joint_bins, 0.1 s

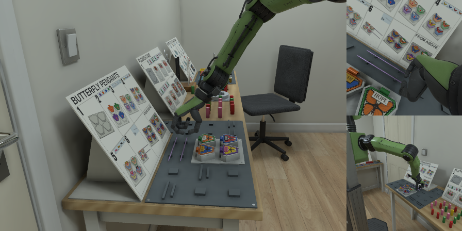R joints -51 81 99 -17 104, 339 -497 21, 6 12 -99, 92 -40 1, 3, tips 18 34 106, 18 60 107, 7 43 74, -10 40 66. Torso joints 730. Base. Camera 658 392 421, -28 -90 -32, -95 31 -6

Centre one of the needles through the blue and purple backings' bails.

127 129 128 127 129 7 128 128 128 128 128 128 128 128 128 128 128 128 129 128 128 128
